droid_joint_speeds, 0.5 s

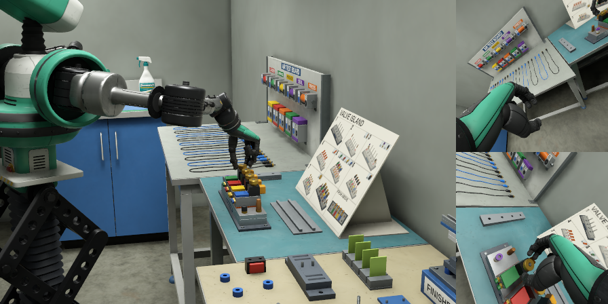R joints 82 68 -90 109 54 -56 51, 524 -275 118, -1 -2 -100, 100 2 -1, 36, tips 16 20 125, 24 71 125, 6 71 125, -10 40 66, -21 39 59. L joints 104 95 -90 130 86 -63 16, 403 303 255, 1 1 -100, -94 35 -1, 30, tips 15 -25 124, 24 -69 125, 6 -70 125, -10 -41 66, -21 -39 59. Torso joints 323. Base. Camera -592 -1512 582, 63 74 -25, 76 -65 -2

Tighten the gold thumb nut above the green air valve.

[-0.01, -0.07, 0.08, -0.54, 1.61, 0.10, -2.68, 0.64, 0.000, 0.000, 0.000, 0.000, 0.000, 0.000, 0.000, 0.000, 0.000, 0.000, 0.000, 0.000, 0.000, 0.000, 0.000, 0.00, 0.00, 0.00, 0.00, -0.01, 0.00, 0.01, 0.69, 0.000, 0.000, 0.000, 0.000, 0.000, 0.000, 0.000, 0.000, 0.000, 0.000, 0.000, 0.000, 0.000, 0.000, 0.000, 0.001, 0.000, -0.001, 0.000]
